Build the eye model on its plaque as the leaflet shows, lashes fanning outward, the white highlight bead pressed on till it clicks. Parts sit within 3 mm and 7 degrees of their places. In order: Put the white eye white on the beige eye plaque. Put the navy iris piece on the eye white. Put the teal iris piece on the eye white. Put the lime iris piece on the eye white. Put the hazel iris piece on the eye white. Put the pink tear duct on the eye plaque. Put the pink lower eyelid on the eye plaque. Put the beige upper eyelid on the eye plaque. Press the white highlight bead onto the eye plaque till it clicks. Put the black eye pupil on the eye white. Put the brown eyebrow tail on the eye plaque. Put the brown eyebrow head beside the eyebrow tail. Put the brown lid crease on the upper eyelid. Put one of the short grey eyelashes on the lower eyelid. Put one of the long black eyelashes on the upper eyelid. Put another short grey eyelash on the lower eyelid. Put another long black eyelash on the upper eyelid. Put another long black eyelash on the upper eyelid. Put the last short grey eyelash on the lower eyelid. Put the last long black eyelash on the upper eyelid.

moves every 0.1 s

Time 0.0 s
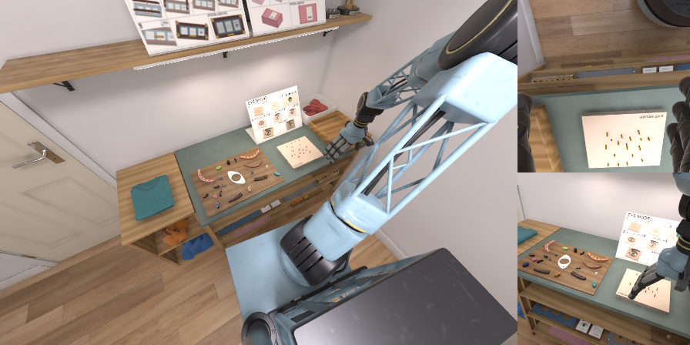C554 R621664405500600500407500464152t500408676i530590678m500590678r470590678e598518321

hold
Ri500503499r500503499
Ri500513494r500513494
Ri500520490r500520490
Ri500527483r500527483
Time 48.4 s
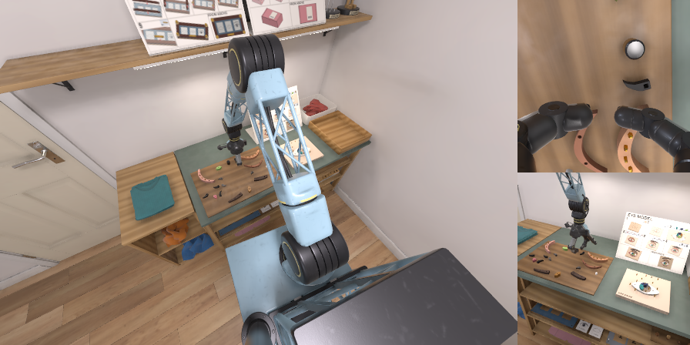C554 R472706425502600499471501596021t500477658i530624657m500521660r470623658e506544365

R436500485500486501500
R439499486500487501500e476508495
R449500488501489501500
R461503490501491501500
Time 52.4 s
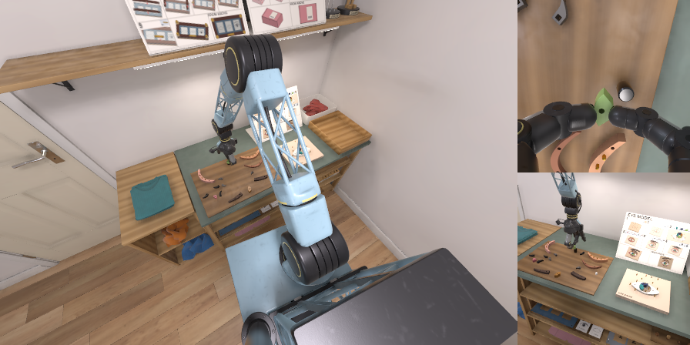C554 R466703423500600500447500585011t500481658i530600674m500515661r470604673e506543365

R563500514500496500500
R563501514500495500500i500497501
R562500514500495500500
R563499514500496499500
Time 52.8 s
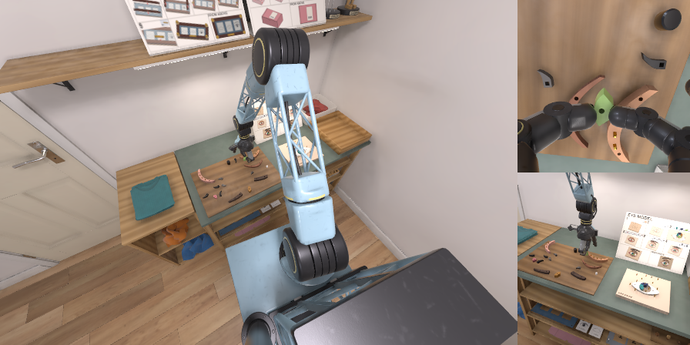C554 R491703429500600500442500581011t500481658i530595676m500515661r470604673e523541368

R563500514500496499500
R563499513500496499500
R563500514500495500500
R562500514500495500500
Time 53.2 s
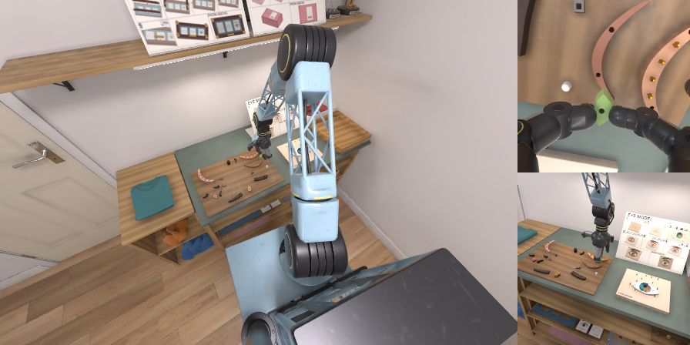C554 R516703435500600500437500578011t500481658i530595676m500515661r470604673e538540370

R562500514500496500500
R563500514500496500500
R563500514500496500500
R563500513500495500500
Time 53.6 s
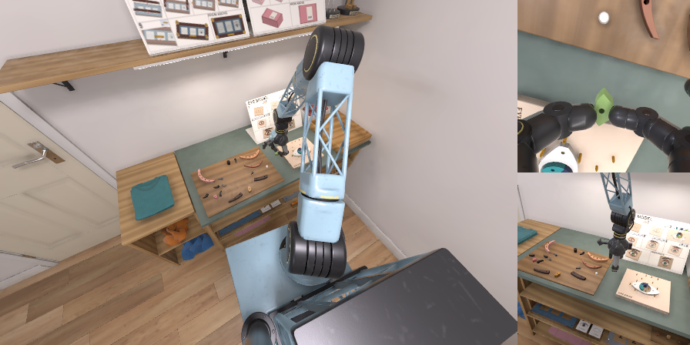C554 R539703440500600500433500574011t500481658i530595676m500515661r470604673e555542372

R562500514500495499500e543508499
R563500514501496499500e542509499
R562500514501496500500e540510498
R558500512500496500500
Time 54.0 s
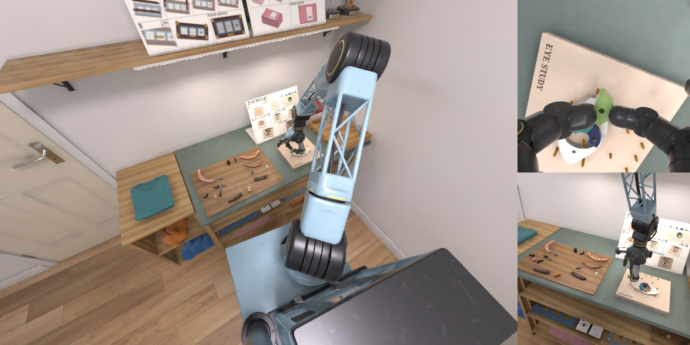C554 R567703446500600500428500569011t500481658i530595676m500515661r470604673e572546371

R552501511500496500500
R540503509
R528505506501498500500
R514508503
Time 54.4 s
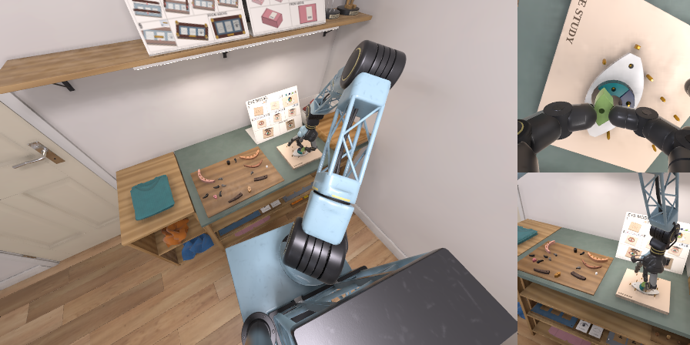C554 R584704449500600500425500566011t500481658i530595676m500515661r470604673e583551371

R507508502
R501505500500500499500
hold
hold
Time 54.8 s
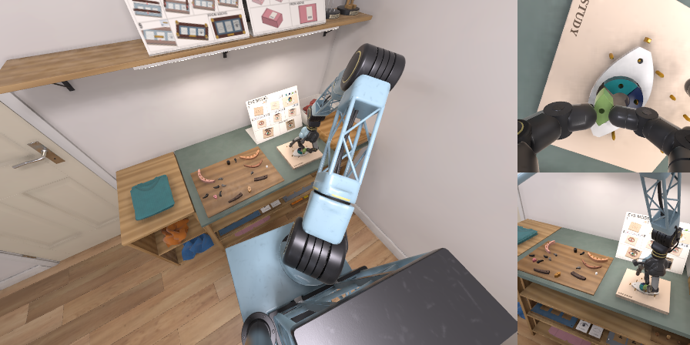C554 R586707450500600500424500565011t500481658i530595676m500515661r470605673e584552372

R500500500
hold
Ri500508496m500487493
hold
Ri500508496
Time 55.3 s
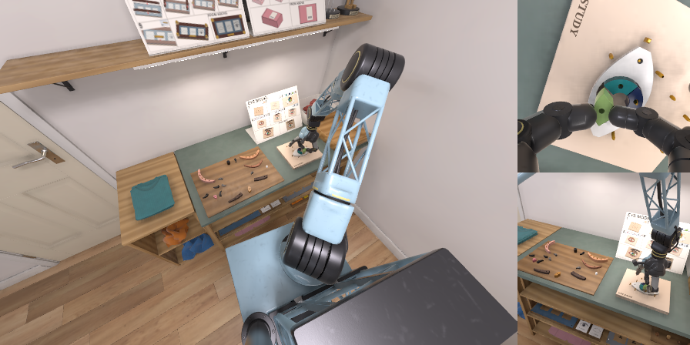C554 R586707450500600500424500565011t500481658i530600673m500515661r470605672e583552372

Ri500508495
Ri500508495
Ri500508495
Ri500508495
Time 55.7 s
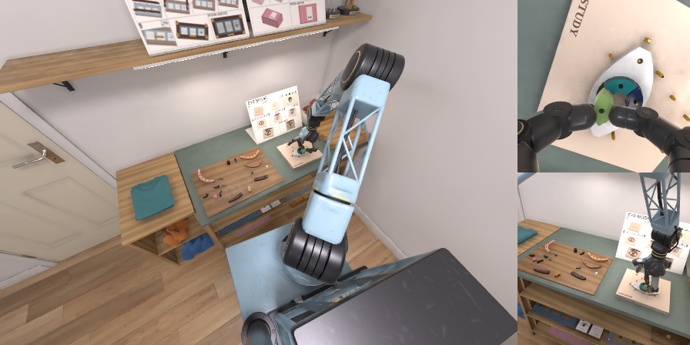C554 R586707450500600500424500565011t500481658i530610668m500515661r470605672e583552372

Ri500508495
hold
hold
R500500500500498500500
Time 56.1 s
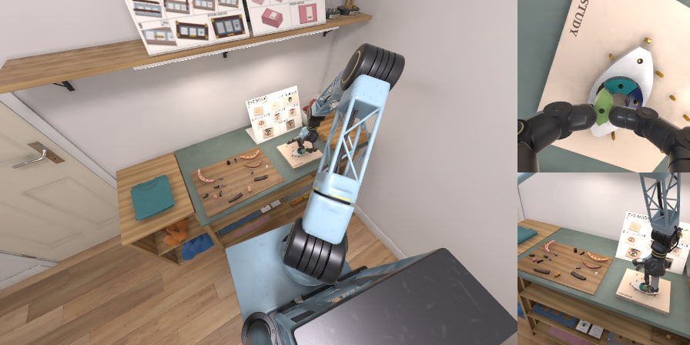C554 R586707450500600500424500565011t500481658i530618663m500515661r470605672e583552372

R500501501500495499500
R501502501500494499500
R500504501500494499500
R501504500500496499500
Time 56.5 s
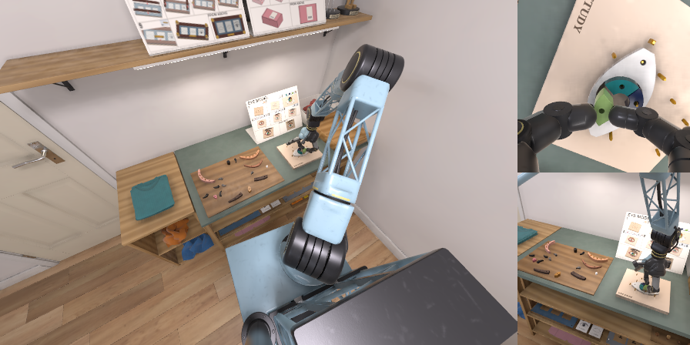C554 R586708450501600500420501560011t500481658i530618663m500515661r470605672e584553372

R500505500
R499504500
R499504500
R499504501
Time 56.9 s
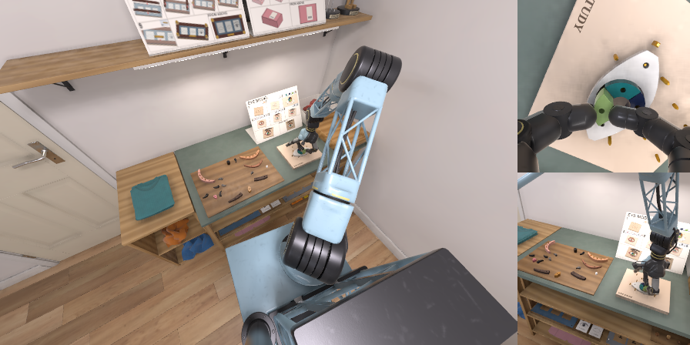C554 R586709450502600500419502559011t500481658i530618663m500515661r470605672e583554373

R499504500
R499504500
R500504500
R500505500
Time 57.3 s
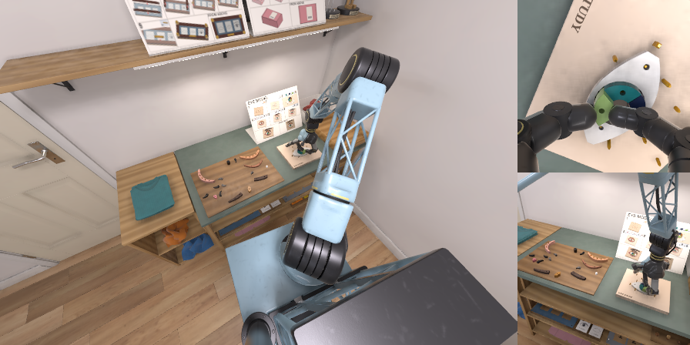C554 R585711450502600500419502559011t500481658i530618663m500515661r470605672e583555374

R500505500
R500503500
R500500500i500507494m500489494
hold
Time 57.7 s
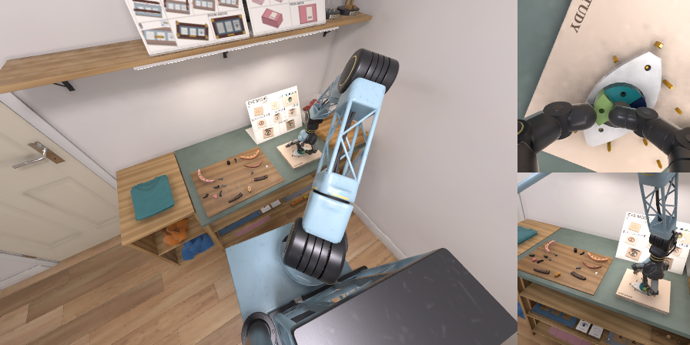C554 R586712450502600500419501559011t500481658i530619662m500515661r470605672e583556374

Ri500507494
hold
Ri500502498
hold
Rt500506497m500491496
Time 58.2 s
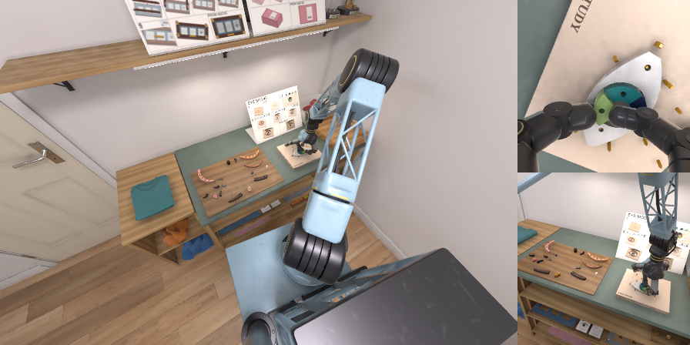C554 R586712450502600500419501559011t500481658i530626656m500515661r470605672e583556374

Rt500502499m500497499r500501499
Rt500499500m500501500r500501500
Rr500501500
Rt500498500m500502500
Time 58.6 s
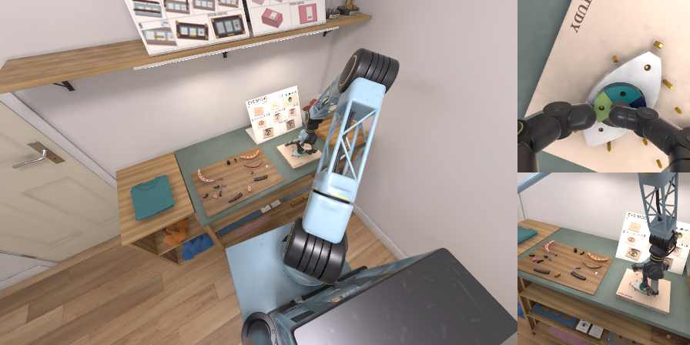C554 R586712450502600500419501559012t500480658i530626655m500515661r470605672e583555374

Rm500502500
Rt500496500i500500501m500505500r500501499
Rm500507500
Rm500507500
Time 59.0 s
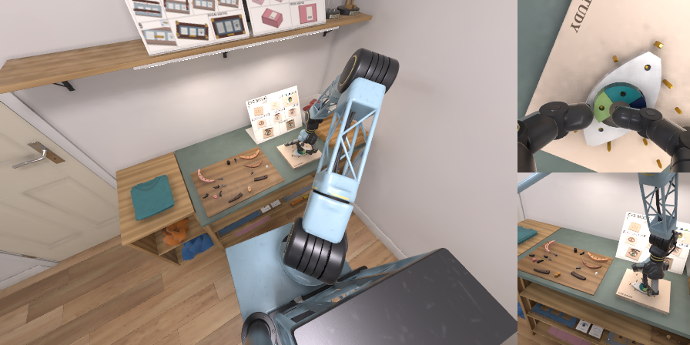C554 R586712451502600500419501559020t500477658i530626656m500520660r470603674e583555374

Rm500506501
R500500500
R500497500
R499493500r500506497
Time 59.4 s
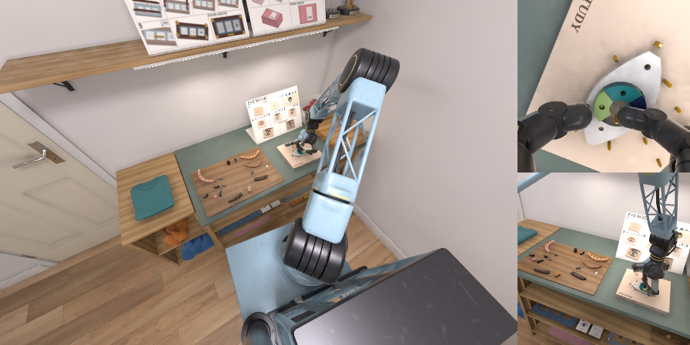C554 R586711450502600500419501559024t500476658i530625657m500524661r470602674e583555374

R497488498500502500500m500501501r500507495
R494485495500505500500m500498500r500508495
R486488488500511500500t500501500r500512491
R476494481500517500500i500500499m500497499r500512491
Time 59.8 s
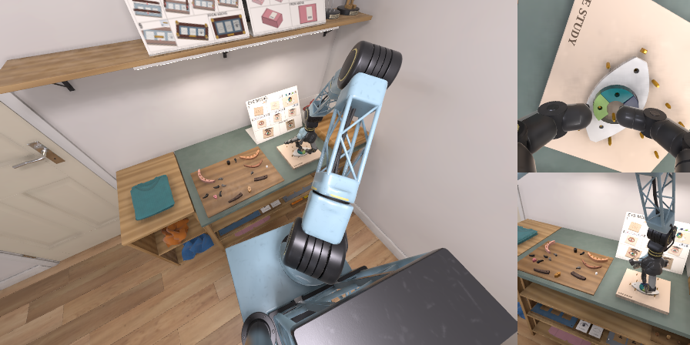C554 R582707447502600500426501567023t500476658i530625657m500523661r470613667e580551372

R464499472500525500500r500507495
R456499466500531500500i500502498r500507495
R451499462499535500500r500505496
R450500461499536500500r500505495
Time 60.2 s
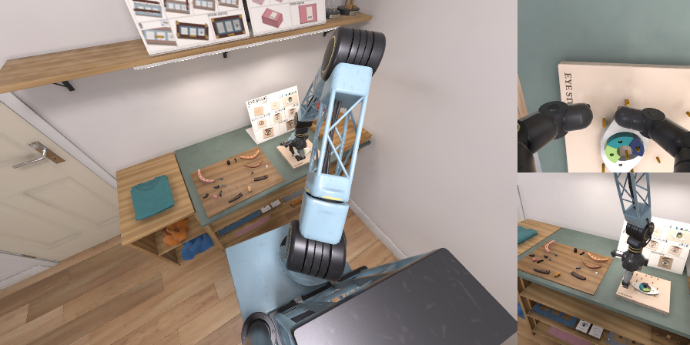C554 R564706434502600500461501592021t500477658i530623659m500521660r470619662e565542370

R449501460499537500500r500505496
R449500460500537500500r500505496
R448499460500537501500
R449500459500537501500r500504496
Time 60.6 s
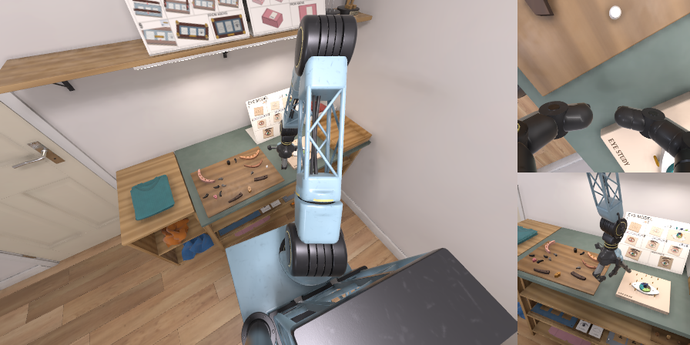C554 R544706418501600500512500599021t500477658i530623658m500521660r470623658e545535366

R450500459499537500500r500502498
R449500460499537500500i500502498
R449500461500536500500
R451501461500536500500
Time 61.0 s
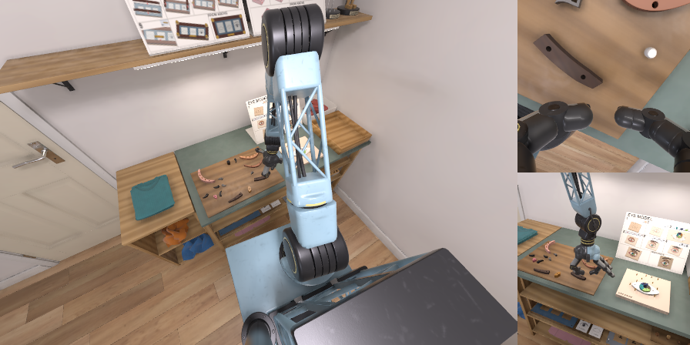C554 R523706401501600500560500580021t500477658i530623659m500521660r470625657e525531359

R452500462500535500500
R453500463500534500500
R455500464500532500500
R457501466500531500500
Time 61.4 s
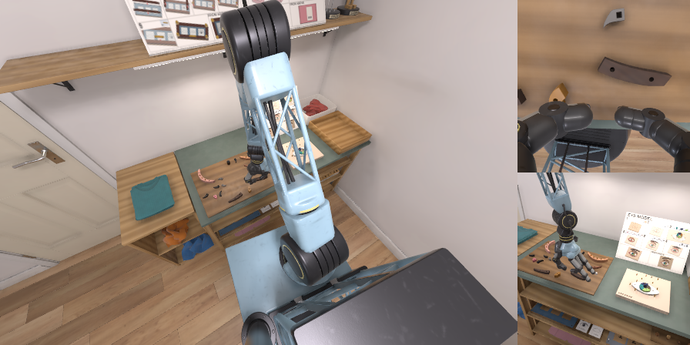C554 R507706388501600500588499548021t500477658i530623659m500521660r470625657e506529349

R464501472500526500500
R473503478500520500500
R484505487500512501500
R492507494
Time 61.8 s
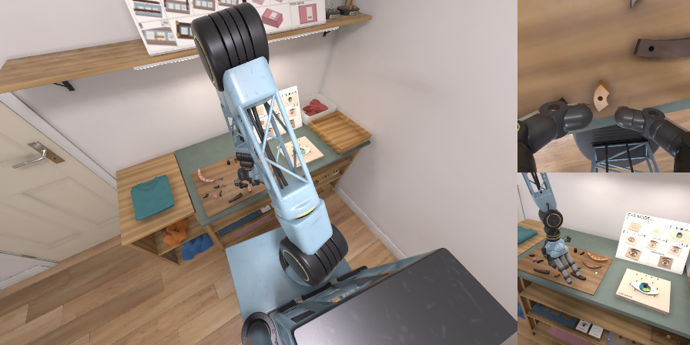C554 R495708379500600501598499519021t500477658i530623659m500521660r470625657e495529343

R498506498500501500500
hold
R500500500
hold
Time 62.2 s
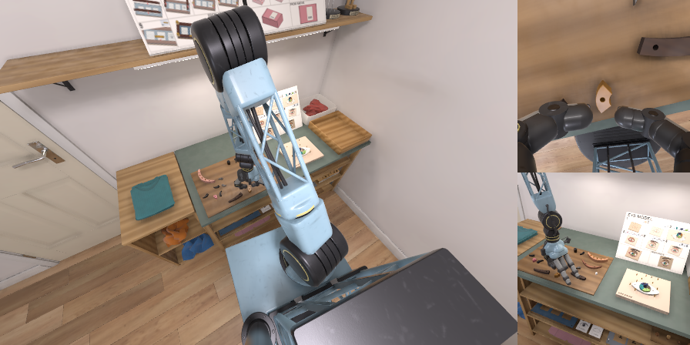C554 R495709379501600501598499519021t500477658i530623659m500521660r470625657e495530344

hold
R499501500
R499504500499501501500
R500508500
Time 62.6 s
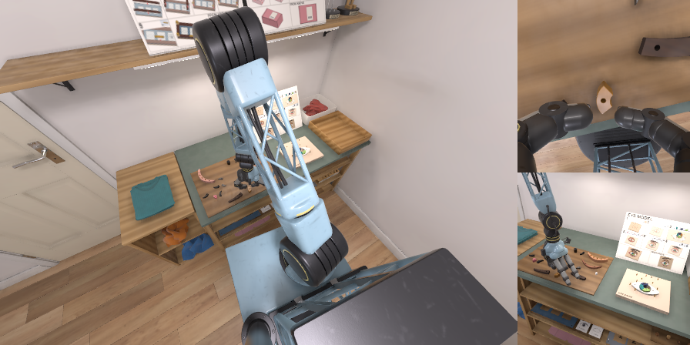C554 R495710379500600500598500518021t500477658i530623659m500521660r470625657e495530344

R500512500
R499513500
R500513500
R500510500
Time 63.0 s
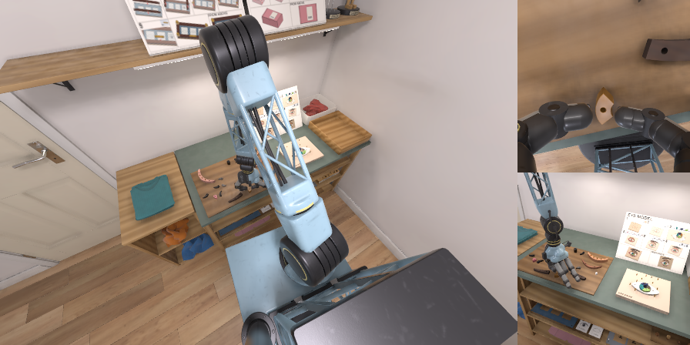C554 R495715379500600500598500518021t500477658i530623659m500521660r470625657e495534349

R500506499
R500502500
hold
hold
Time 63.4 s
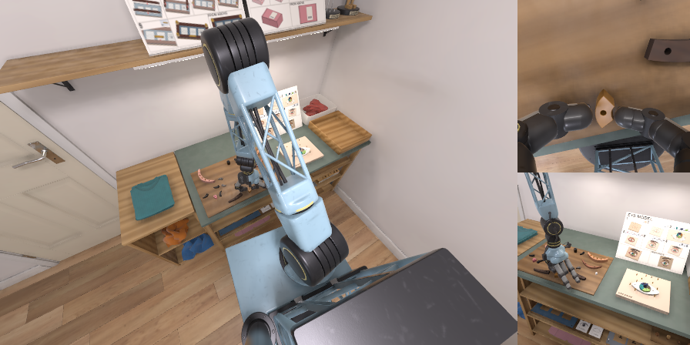C554 R494716379500600500598500518021t500477658i530623659m500521660r470625657e496535351

R500500500
hold
Rt500503500i500502498m500496500
R501500500t500505500m500495500
Rm500495500
Rt500504500m500495500
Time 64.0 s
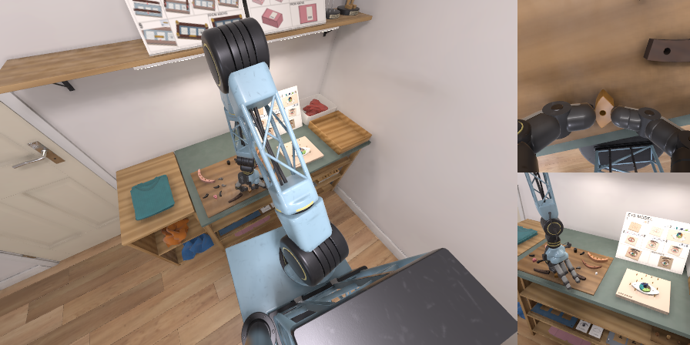C554 R495716379500600500598500518013t500480658i530622659m500517660r470625657e496535351

R500499500t500499500m500499500
Rt500501498i500501499m500495497r500498502
R500498500t500504497i500498502m500491495r500493506
R500495500t500507496i500494505m500488493
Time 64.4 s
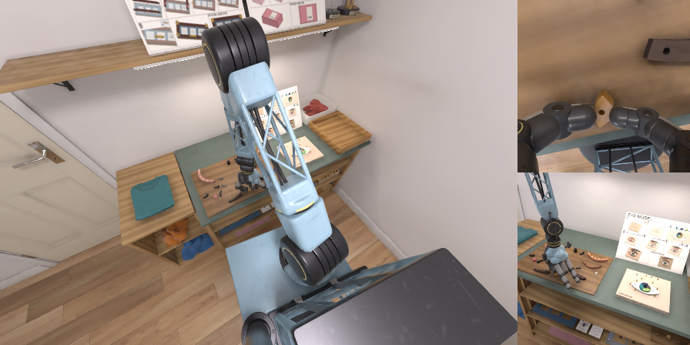C554 R495716379500600500598500518012t500480657i530621661m500516660r470623659e496535351

R500488500i500492506r500492506
R501479500t500508497i500492506m500488494r500492506
R504474503500496500500t500508496i500494504r500492506
R508474507500490500500i500498501r500492505
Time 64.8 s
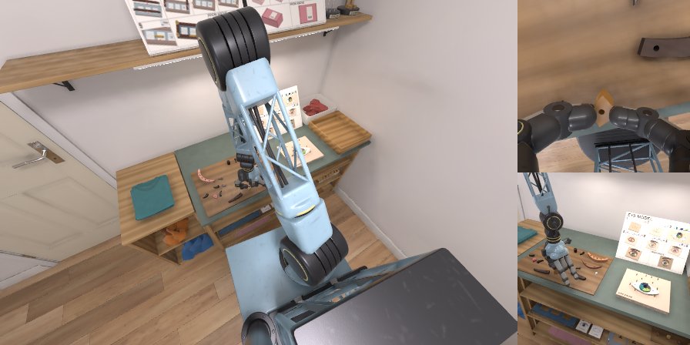C554 R495709379500600500598500520012t500481658i530608670m500516660r470613667e496529344

R516481514500481500500m500487493r500492505
R524490521500471500500i500503498r500492505
R531496527500463500500r500492505
R534499530500459500500
